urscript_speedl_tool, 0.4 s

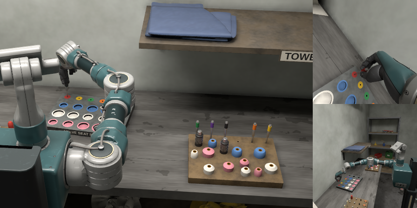R -347 959 1568, 1 100 7, -33 -7 94, 3, tips 15 38 125, 24 56 125, 6 56 125, -10 42 59, -21 40 53. Base. Camera 1058, 1 56 83, 100 -2 0

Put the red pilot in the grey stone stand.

speedl(in_tool([0.000, 0.001, 0.002, 0.00, 0.00, 0.00]), a=5)
rq_move(245)
set_thumb([0.000, -0.019, 0.005])
set_index([0.003, 0.012, 0.003])
set_middle([0.000, 0.012, 0.005])
set_ring([0.000, 0.000, 0.000])
set_little([0.000, 0.000, 0.000])
set_base([0.000, 0.000, 0.000])
